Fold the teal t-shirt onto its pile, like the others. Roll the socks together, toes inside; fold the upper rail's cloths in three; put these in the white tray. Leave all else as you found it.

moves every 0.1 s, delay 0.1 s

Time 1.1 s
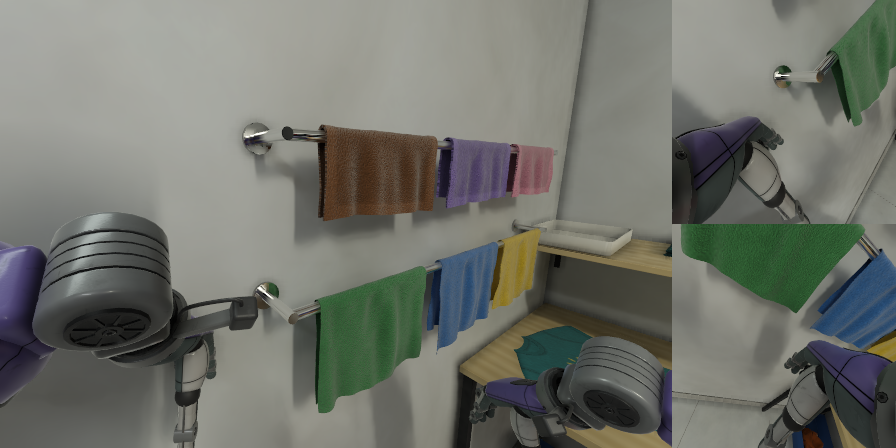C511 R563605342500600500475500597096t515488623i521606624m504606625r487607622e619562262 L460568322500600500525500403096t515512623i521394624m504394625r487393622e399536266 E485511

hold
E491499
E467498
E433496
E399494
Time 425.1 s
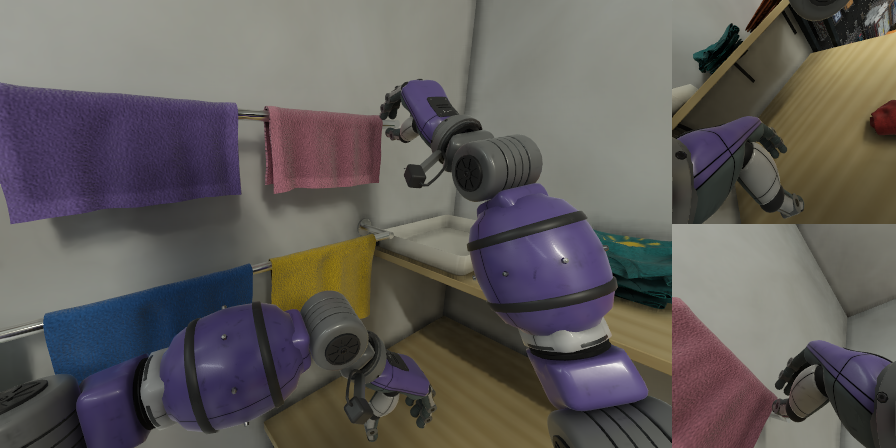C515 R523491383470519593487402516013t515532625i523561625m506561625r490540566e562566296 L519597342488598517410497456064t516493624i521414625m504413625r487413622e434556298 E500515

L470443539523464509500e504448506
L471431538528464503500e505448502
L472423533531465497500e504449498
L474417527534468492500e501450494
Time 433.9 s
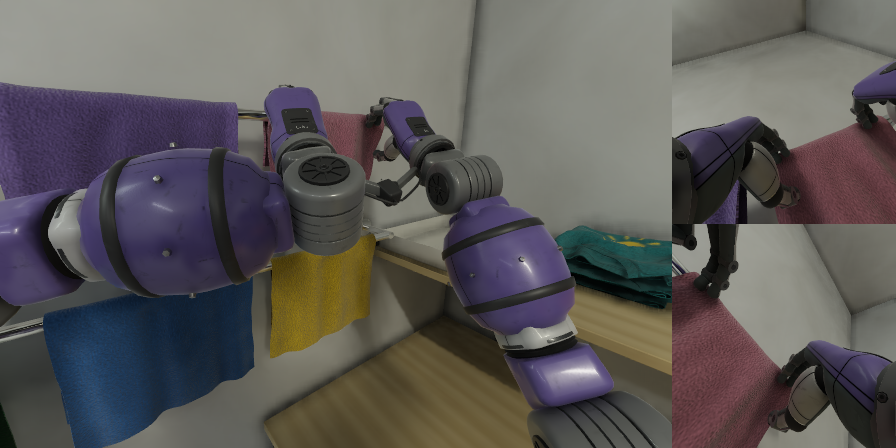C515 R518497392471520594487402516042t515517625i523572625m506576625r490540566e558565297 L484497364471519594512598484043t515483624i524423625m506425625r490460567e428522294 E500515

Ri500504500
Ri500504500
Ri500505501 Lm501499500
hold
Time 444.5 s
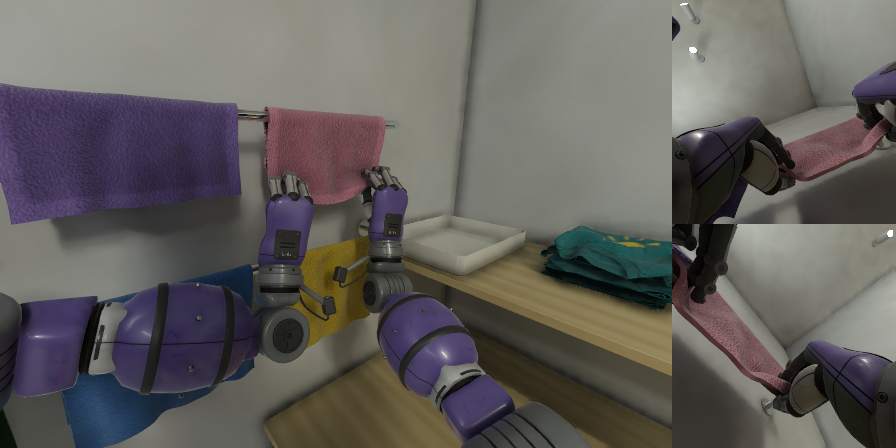C515 R515516395477453585531413461001t515538625i524554626m506555626r490540566e542570296 L481516368478453585469586540001t515464625i524447626m506450626r490460567e424540296 E500515

Rt500507499i500494499m500494499 Lt500493499i500506498
Rt500508499i499493498m500493499 Li499504499m500504498
Rt500507498i499496499m500496498 Lt501486495i497507497m500508496r500500498
Rt501513495i497493497m500493496r500500499 Lt502480492i496510496m499511494r500500497
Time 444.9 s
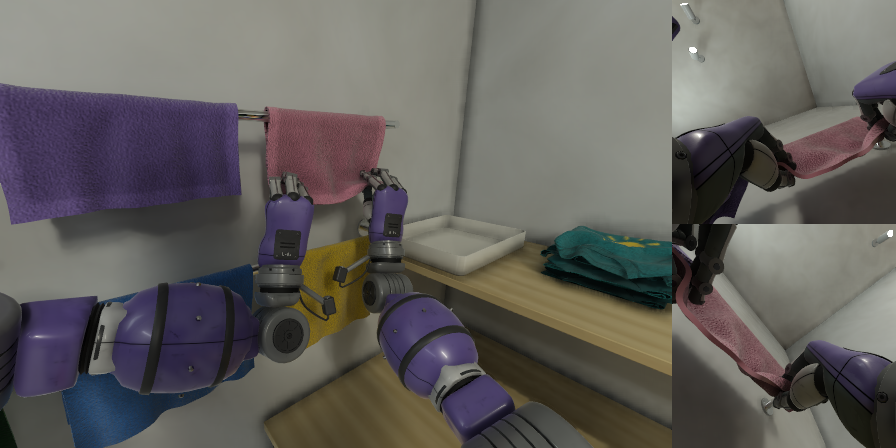C515 R515516395477453585531413461000t515539626i525552626m506552627r490540566e542570296 L481516368478453585469586540000t515464626i525449626m507450627r490460566e424540296 E500515

Rt501521492i496489496m499490494r500500497 Lt502477492i496511496m498512494r500500497
Rt502523491i496489496m499489494 Lm498511494r500500497
Rr500500497 L499501501r500500497
R500501501r500500497 Lr500500497
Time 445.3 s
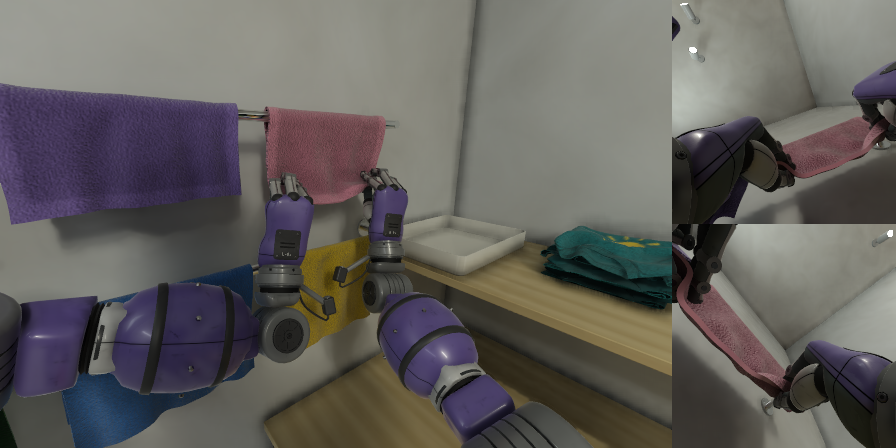C515 R515516395477453585531413461000t515539626i523550626m507551626r490540563e542570296 L481516368478453585469586540000t514464626i524450626m507451626r490460562e424540296 E500515

R500502501 Lr500500497
R499502501r500500497 L500502500r500499497
Rr500501497 L500502501r500499497
R499502500 L500502501
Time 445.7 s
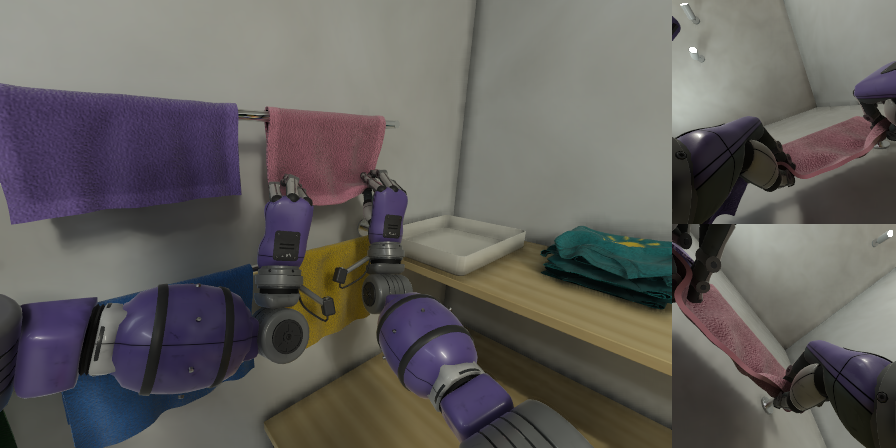C515 R515517396477453586531413461000t515539626i523550626m508551626r490540559e542569296 L480517369478453585469586540000t515464626i524450626m508451626r490459559e424540296 E500515

R500502500r500501498 L499502501r500499498
R500503501r500501498 L499503500
R500502501 Lr500499499
R499502501r500501499 L500502500r500499499
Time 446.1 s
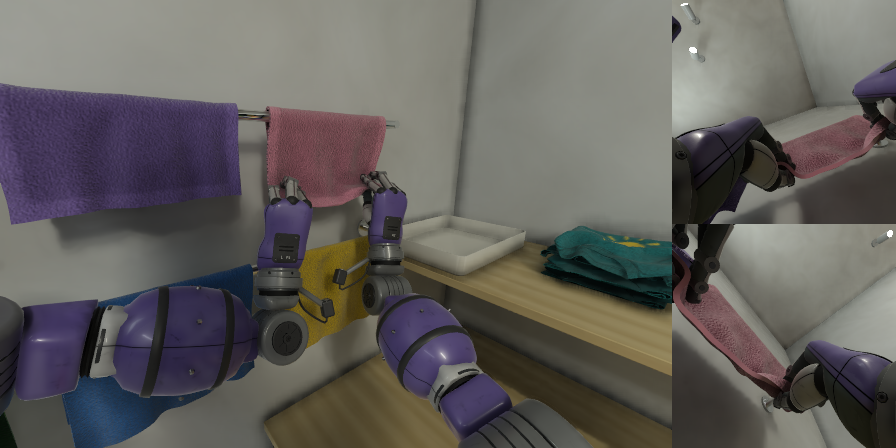C515 R515518396477453585531413461000t515539626i523550626m508551626r490542557e542569296 L480518369478453585469586540000t515464626i524450626m508451626r490458556e424541296 E500515

L500502501
R499502500 L500502501
L500502501
R499503501 L500502500
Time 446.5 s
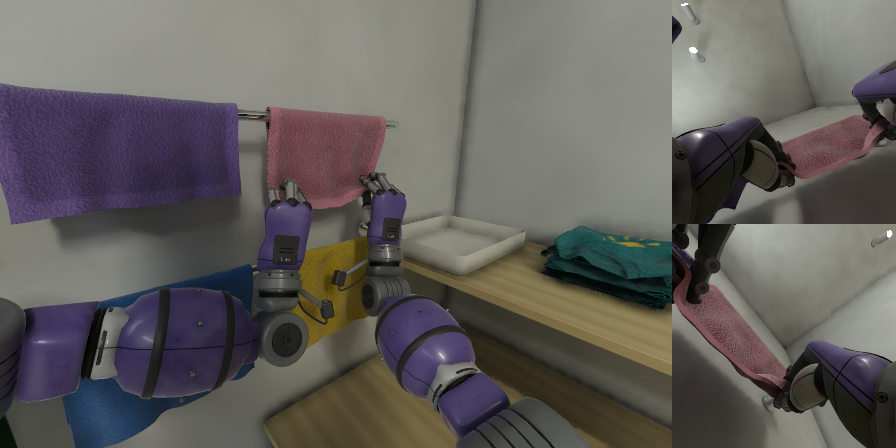C515 R515519396477453585531413461000t515539626i523550626m508551626r490543556e541569296 L480519369478453585469586540000t515464626i524450626m508451626r490457555e424542296 E500515

Re502496502 L500502500
R500502501 L499502501
R501502501 L499502501
L500502501
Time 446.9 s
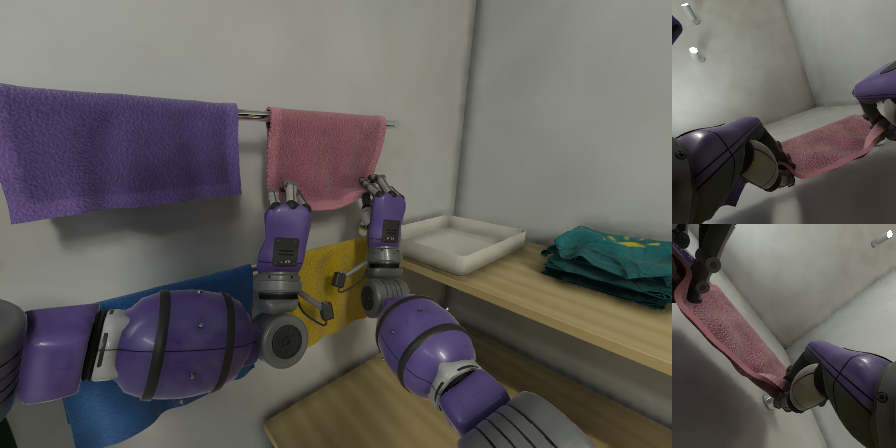C515 R515519396478453586531413461000t515539626i523550626m508551626r490543556e542568297 L480519369478453585469586540000t515464626i524450626m508451626r490457555e424542296 E500515

R499501500
hold
hold
R500500500
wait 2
R502496498499500499500 L502496497499500499500
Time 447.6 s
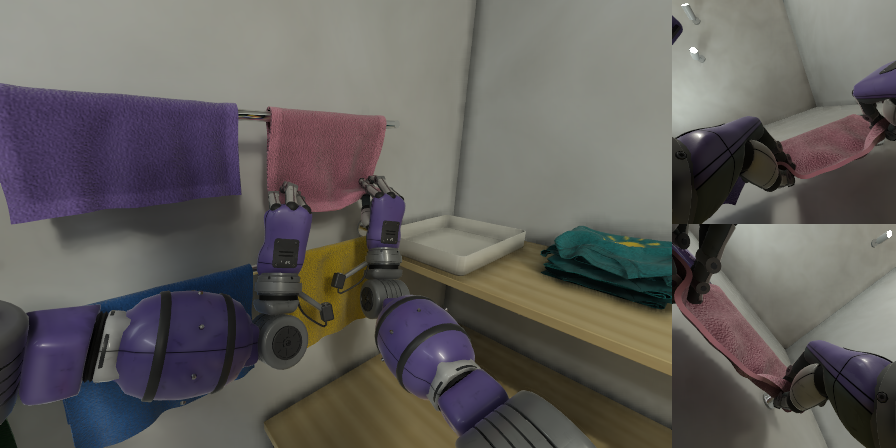C515 R515520396477453585531413461000t515539626i523550626m508551626r490543556e541567297 L480520369478453585469586540000t515464626i524450626m508451626r490457555e424542296 E500515

R505491494498500498500e520515496 L505492493497500498500e499492500
R509486489496500496500 L508486489495500496500e498490499
R511484486494500495500 L511483486494500496500e499488499
R512480485494500495500 L511480485494500495500
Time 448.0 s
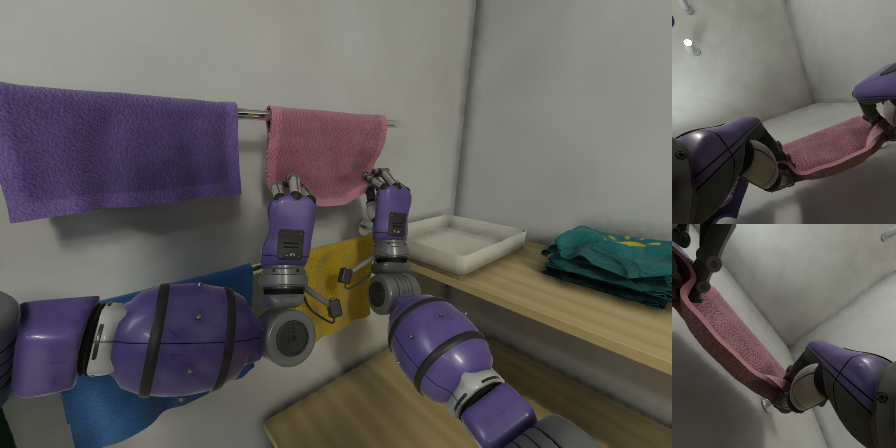C515 R517516393476458587527411465000t515539626i523550626m508551626r490543556e548572295 L482516366476458588472589535000t515464626i524450626m508451626r490457555e424540296 E500515

R511480485494500495500 L511481485494500495500
R511480485494500495500 L511480486494500495500
R511480485494500496500 L511480486494500495500
R512477485494500496500 L511477485494500495500e505485500
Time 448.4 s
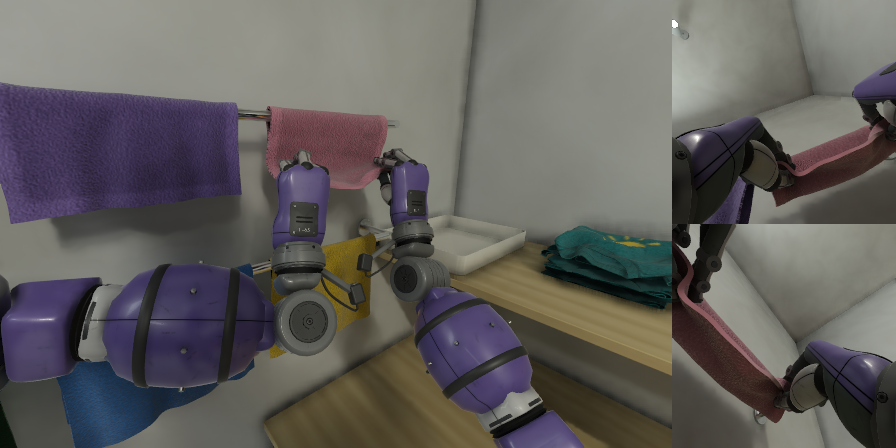C515 R521508387473468591521406473000t515539626i523550626m508551626r490543556e556580291 L487508360473468591479594527000t514464626i524450626m508451626r490457555e424535295 E500515

R511474485494499495500 L511474485494500495500
R511472485494500495500 L511472485494500495500
R510472485495500495500 L511472486494500495500
R510473486495500495500e468494504 L511473486494500496500e512483500
